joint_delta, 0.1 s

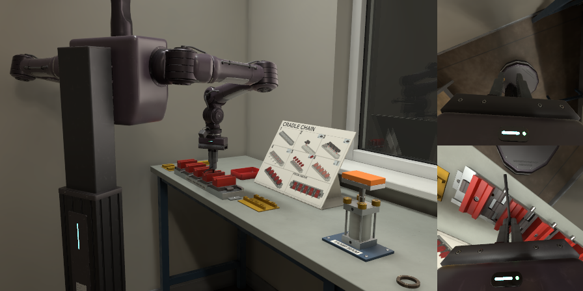R joints 84 36 -104 105 -74 -9 151, 421 -122 98, 0 1 -100, -14 99 1, 4. L joints 80 97 -96 132 -77 -10 -22, 285 369 141, -1 0 -100, 57 -82 -1, 26. Torso joints 791. Base. Camera -977 -970 471, 85 50 -17, 51 -86 0

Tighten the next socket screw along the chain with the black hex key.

R537491452501532523254496 L498498498498503498499500 T502 B500500500
